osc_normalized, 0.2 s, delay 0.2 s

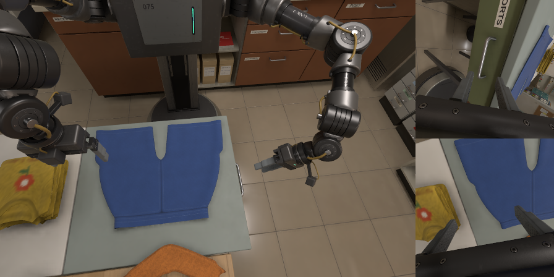R 601 -245 1024, 0 0 -100, 0 100 0, 110. L 612 262 838, 0 -74 -67, 0 -67 74, 42. Base. Camera 833 32 1523, -45 8 -89, 12 99 3

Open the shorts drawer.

[0.000, 0.000, 0.000, 0.000, 0.000, 0.000, -1.00, 0.007, -0.084, -0.099, -0.002, -0.001, -0.014, 0.45, 0.000, 0.000, 0.000]
